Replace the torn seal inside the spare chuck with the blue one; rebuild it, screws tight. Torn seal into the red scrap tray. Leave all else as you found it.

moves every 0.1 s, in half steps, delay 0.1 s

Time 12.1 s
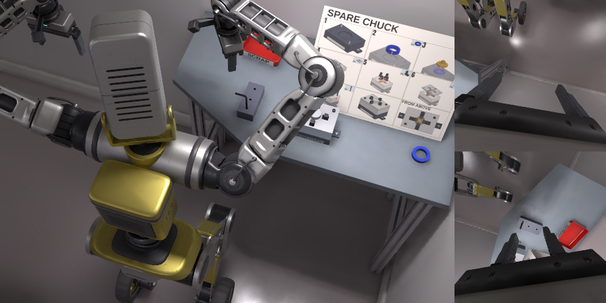C562 R498799475500600500483500599050e550746425 L384795488500600500405500531110e332759442

R535576471500564500500e527514474
R520568483500536500500e518516491
R508552493500516500500
R503536499
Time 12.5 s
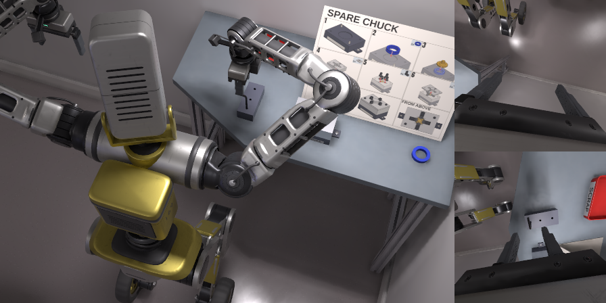C562 R506816469500600500533500594046e557749418 L384795488500600500405500531110e332759442

R500518500
R500506500
hold
hold
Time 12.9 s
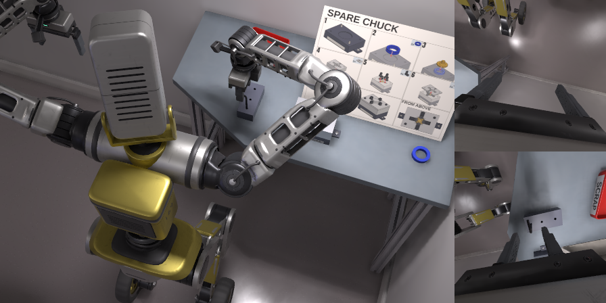C562 R506821468500600500535500594046e557750419 L383795488500600500405500531110e332759442

R501514498499500497492
R503528499499502497481
R503538499499502497500
R503542499499502497493
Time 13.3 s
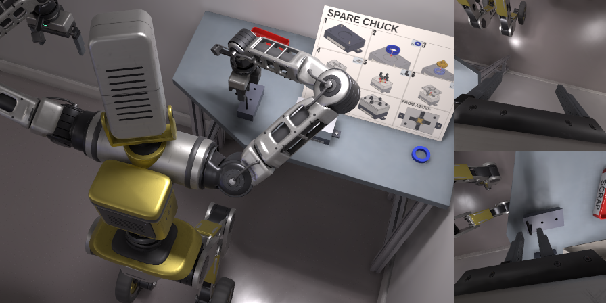C562 R507826468501600500536500593027e557752421 L384795488500600500405500531110e332759442

R501542498
R500538500501500498495
R502532501e497506510
R500526500e499504506
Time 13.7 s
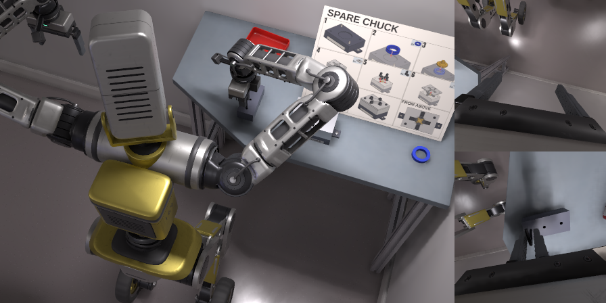C562 R507834468503600500536499593015e557754424 L384795488500600500405500531110e332759442

R500514500e501502503
hold
hold
R500500500500500500485
hold
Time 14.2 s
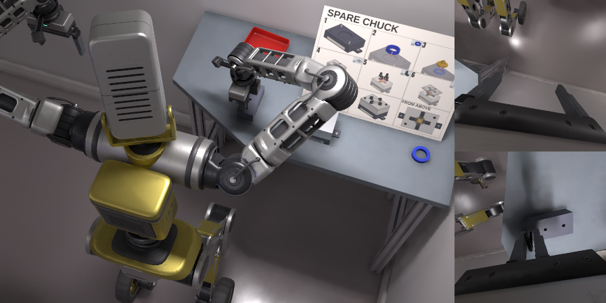C562 R507837468503600500536499593015e557755425 L383795488500600500405500531110e332759442

hold
hold
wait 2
R500480500
R500458500
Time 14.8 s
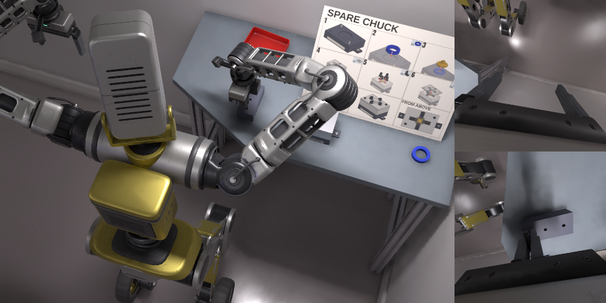C562 R507835468503600500536499593004e557754424 L384795488500600500405500531110e332759442

R501440498
R506430497500506500500
R520440492500536500500e504476462
R532458487499570502500e504478457
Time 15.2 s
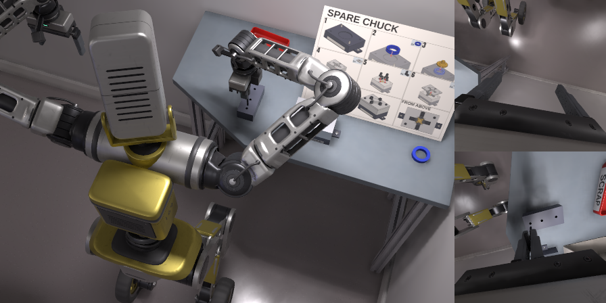C562 R508823468503600500541499591004e557751420 L383795488500600500405500531110e332759442

R542470484499590502500e513490453
R549476480500600500500e524510454
R551478479500604500500e534528457
R553478480500604500500e536536458
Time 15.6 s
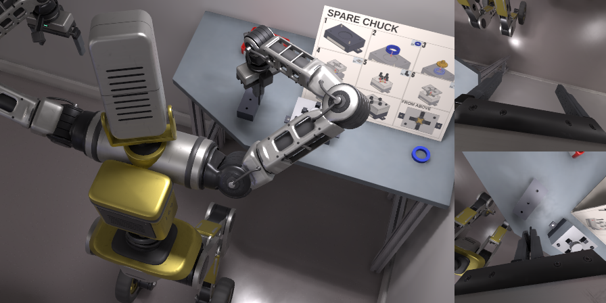C562 R520815463501600499594500533004e563752407 L383795488500600500405500531110e332759442

R553478480500604500500e530536459
R553480480501604498500e526534459
R553480480499604497500
R553480480498604499500e518526462
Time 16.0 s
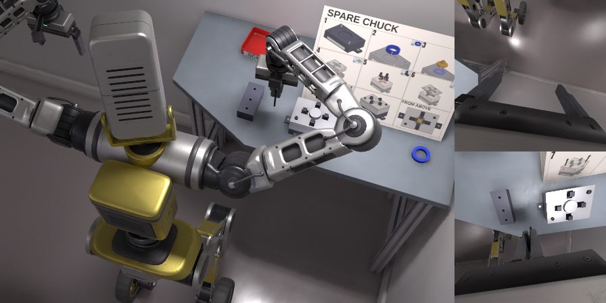C562 R530811459500600499593500464004e568758400 L384795488500600500405500531110e332759442

R551480479500604500500e515526463
R550484481501600498500
R542496484501586498500
R533512488500568500500e512532481
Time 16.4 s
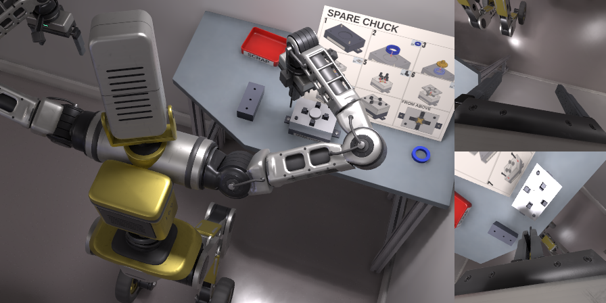C562 R541808455499600500542500409004e571763391 L383795488500600500405500531110e332759442

R520526492498540499500
R508532497
R500520500
R500508500
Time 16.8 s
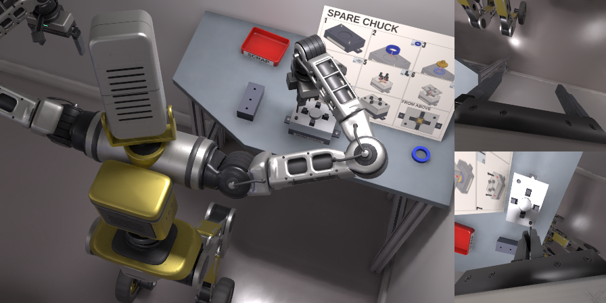C562 R545813454500600499518499402004e573769388 L383795488500600500405500531110e332759442

hold
hold
R500508500
R502516501500502500500
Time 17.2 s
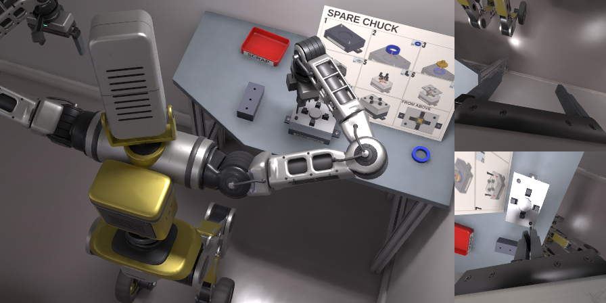C562 R545814454500600500518500402004e573769388 L383795488500600500405500531110e332759442

R502520501
R500518500502502501500
R500512500
R500508500
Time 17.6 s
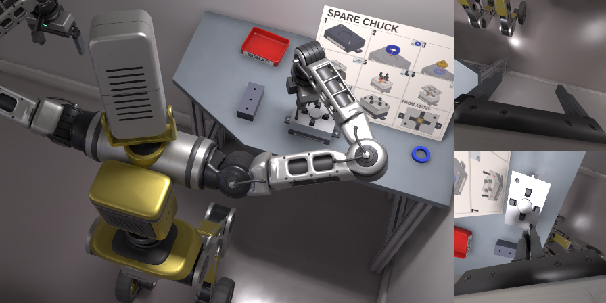C562 R545818454499600500517500401004e574771388 L384795488500600500405500531110e332759442

R500508500
R500508500500498500500
R500506500500496500500
R500506500500494500500
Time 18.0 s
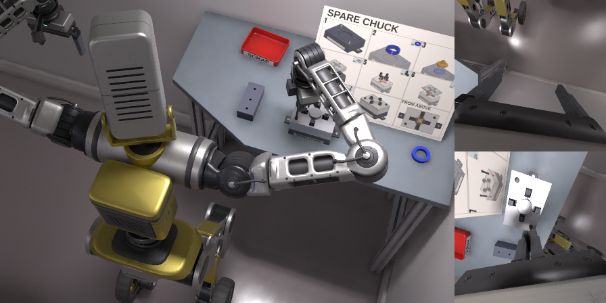C562 R545819454499600500518500402004e574771388 L384795488500600500405500531110e332759442

R500504500500494500500
hold
hold
R499498502500480500500
